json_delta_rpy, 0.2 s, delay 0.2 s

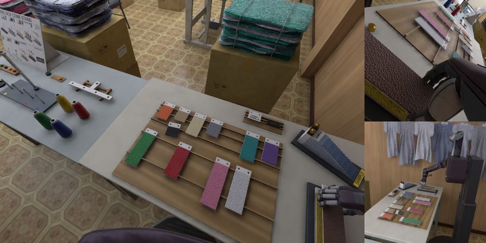R 331 -431 838, -2 0 -100, 15 99 0, 54, tips 13 5 104, 18 72 105, 4 72 105, -12 71 102, -23 68 92. Base. Head 15 54. Camera 120 15 1437, 56 16 -81, 26 -96 0

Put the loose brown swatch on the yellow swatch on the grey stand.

{"arm": {"position": {"x": 0.0, "y": 0.0, "z": -7.4}, "grip": 0.48}}
